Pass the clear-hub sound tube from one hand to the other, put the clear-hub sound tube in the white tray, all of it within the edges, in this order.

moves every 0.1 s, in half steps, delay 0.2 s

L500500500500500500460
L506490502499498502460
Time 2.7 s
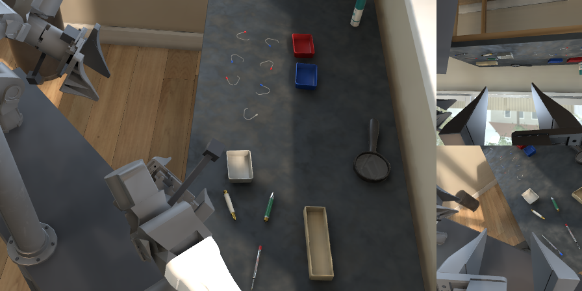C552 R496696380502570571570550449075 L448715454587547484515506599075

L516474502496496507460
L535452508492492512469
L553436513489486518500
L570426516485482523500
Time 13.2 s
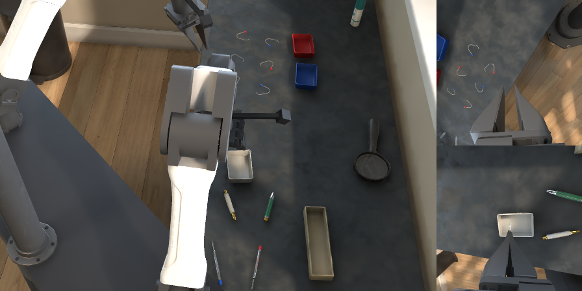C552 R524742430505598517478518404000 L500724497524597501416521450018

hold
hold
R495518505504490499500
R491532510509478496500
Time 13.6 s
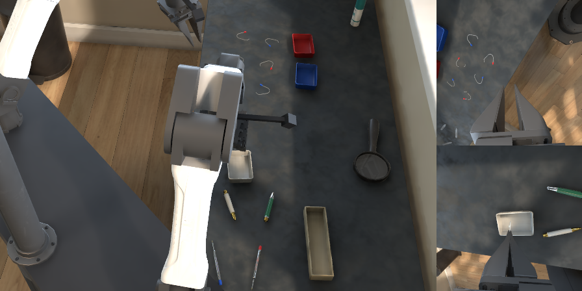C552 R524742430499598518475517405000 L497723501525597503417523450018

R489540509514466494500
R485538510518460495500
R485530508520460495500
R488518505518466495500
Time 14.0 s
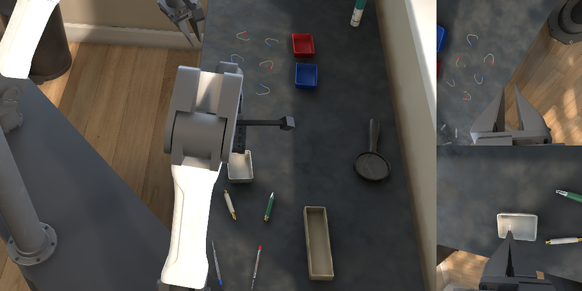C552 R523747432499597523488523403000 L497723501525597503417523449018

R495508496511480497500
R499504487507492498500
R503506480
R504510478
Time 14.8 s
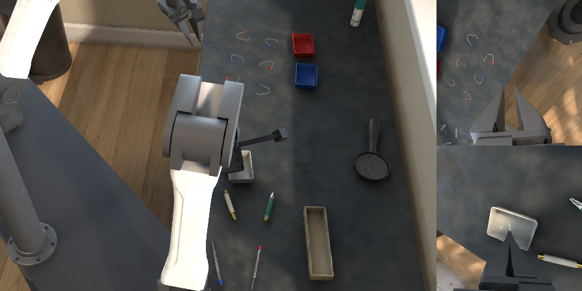C552 R522754429496594534511535407000 L497723501525597503417523449018

hold
hold
hold
R503504497
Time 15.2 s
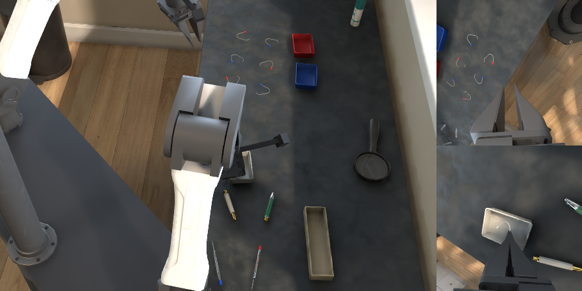C552 R522756427495594534510534407000 L497723501525597503417523449018

R505504497
hold
R502502499
hold
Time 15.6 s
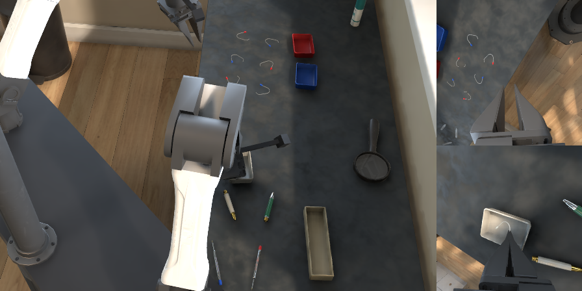C552 R523756427495594534510534407000 L497723501525597503417523449018

hold
R500502500
R500502500500500500513
hold
hold
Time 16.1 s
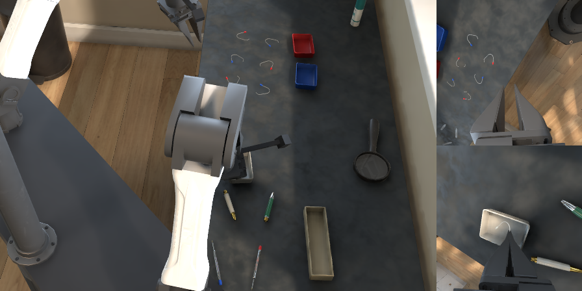C552 R523756427496594534510534406000 L497723501525597503417523450018

hold
R501500498
R501490498
R500476494
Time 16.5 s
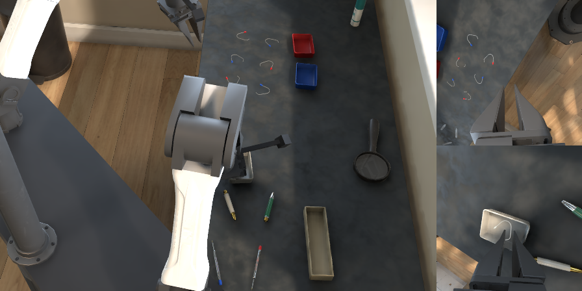C552 R523756427496594534510534407013 L497723501525597503417523449018

R500458492499500496500
R499444487500502492500
R499434475499506487500
R492428462498506485517
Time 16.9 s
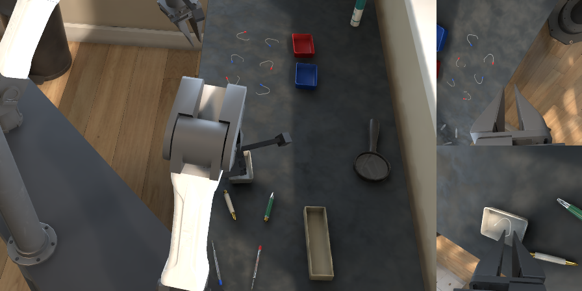C552 R522752425496594533511533406013 L497723501525597503417523449018

R487434451497504487500
R485448448497504489500
R490470462
R495488482
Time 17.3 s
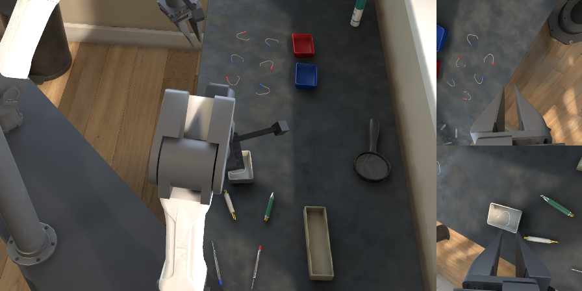C552 R521738420506594533511532406030 L497723501525597503417523449018

hold
hold
hold
hold
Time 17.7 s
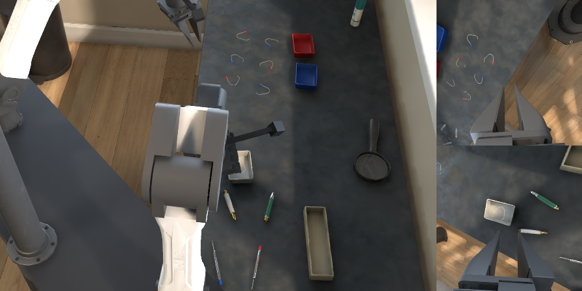C552 R520735415509595531511530405030 L497723501525597503417523450018

hold
hold
hold
hold
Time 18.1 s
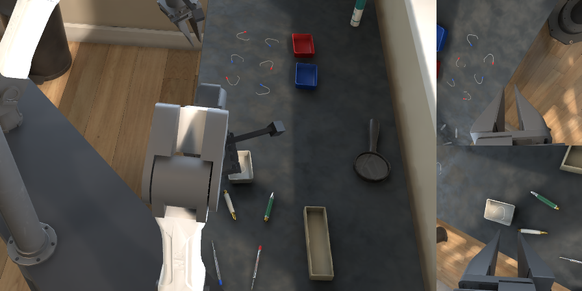C552 R520735415509595531510530405030 L497723501525597503417523450018

hold
hold
hold
hold
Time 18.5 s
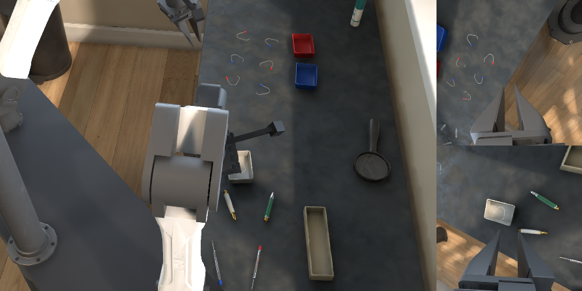C552 R520735415509595531510530405030 L497723501525597503417523450018

done
